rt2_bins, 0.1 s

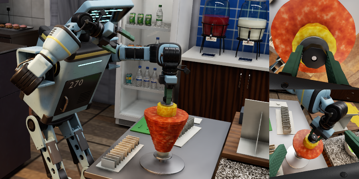R 451 -113 588, 36 80 -49, 81 -1 58, 110. L 596 55 336, 0 0 -100, 68 -73 0, 41. Base. Camera 1389 -1296 869, -56 77 -30, 80 60 5

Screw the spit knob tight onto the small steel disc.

0 128 128 128 128 128 128 0 128 128 128 128 127 166 185 128 128 128
